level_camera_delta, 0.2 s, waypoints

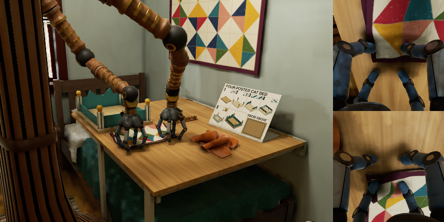R 37 621 1558, 0 100 0, -97 0 23, 77, tips 0 -48 179, 49 0 179, 0 48 179, -48 0 179. L -180 620 1423, 0 100 0, 23 0 97, 78, tips 0 49 179, 50 -1 179, 0 -49 179, -48 0 179. Base. Camera 645, 0 29 96, 100 -2 0

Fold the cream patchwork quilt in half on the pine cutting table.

R500489500500500500501t500500500i501500500m500501500r498500501 L500490500499500500499t500500500i499499500m500500500r500500500 B500500500
